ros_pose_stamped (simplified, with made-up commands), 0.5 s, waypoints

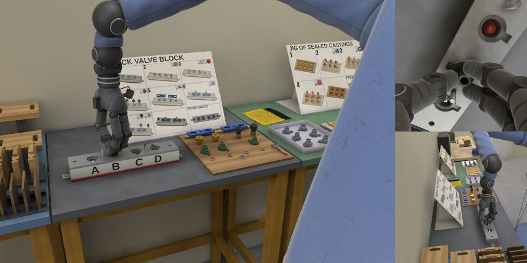R 780 90 76, 0 5 -100, -100 -6 0, 4, tips 0 -15 176, 15 11 178, -15 13 178. Camera -52 579 520, 65 -65 -39, -71 -70 0
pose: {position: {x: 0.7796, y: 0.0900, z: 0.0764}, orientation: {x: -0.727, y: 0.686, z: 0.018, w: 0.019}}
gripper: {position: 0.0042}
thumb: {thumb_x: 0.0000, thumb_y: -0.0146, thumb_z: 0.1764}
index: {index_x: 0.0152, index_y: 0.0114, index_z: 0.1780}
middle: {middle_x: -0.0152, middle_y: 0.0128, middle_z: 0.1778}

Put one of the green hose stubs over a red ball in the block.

pose: {position: {x: 0.7796, y: 0.0894, z: 0.0713}, orientation: {x: -0.727, y: 0.686, z: 0.018, w: 0.020}}
gripper: {position: 0.0000}
thumb: {thumb_x: 0.0000, thumb_y: -0.0115, thumb_z: 0.1747}
index: {index_x: 0.0152, index_y: 0.0081, index_z: 0.1764}
middle: {middle_x: -0.0152, middle_y: 0.0102, middle_z: 0.1767}
